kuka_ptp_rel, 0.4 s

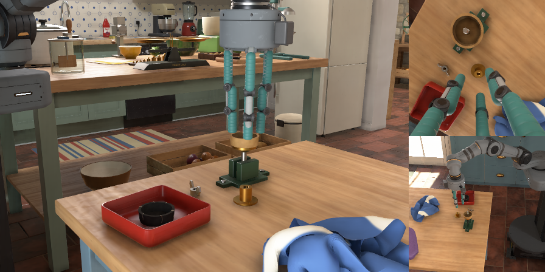R joints -18 -8 53 51 -27 91 20, 641 265 132, -1 0 -100, 35 94 0, 42. Torso joints 705. Base. Camera 1077 -346 314, -64 73 -26, 75 66 0

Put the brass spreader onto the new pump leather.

PTP_REL {A1 1.75, A2 -0.36, A3 4.43, A4 5.19, A5 4.64, A6 -12.21, A7 3.16}
GRIP(41.7)
